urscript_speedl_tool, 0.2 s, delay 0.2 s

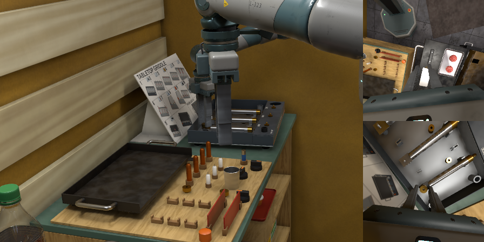R 53 604 1822, 0 100 0, 52 0 -86, 35. L 62 329 908, 0 100 0, 3 0 -100, 28. Base. Camera 1528, -2 31 95, 100 6 0

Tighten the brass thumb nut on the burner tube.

speedl(in_tool([0.002, -0.001, 0.002, 0.00, 0.00, -1.89]), a=5) # right
rq_move(186) # right
speedl(in_tool([0.000, 0.000, 0.000, 0.00, 0.00, 0.00]), a=5) # left
rq_move(200) # left
set_base([0.000, 0.000, 0.00])
